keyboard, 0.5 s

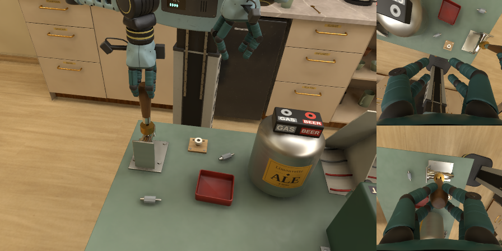R -94 398 592, 0 100 0, 1 0 100, 6, tips 20 -10 129, 19 13 130, -19 12 130, -19 -13 131. L 125 304 639, 0 100 0, -99 0 -16, 36, tips 19 26 131, 19 -26 131, -19 -26 131, -19 26 131. Camera 1464, 3 65 76, 100 -4 0

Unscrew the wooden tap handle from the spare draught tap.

R> s1 q60 x6
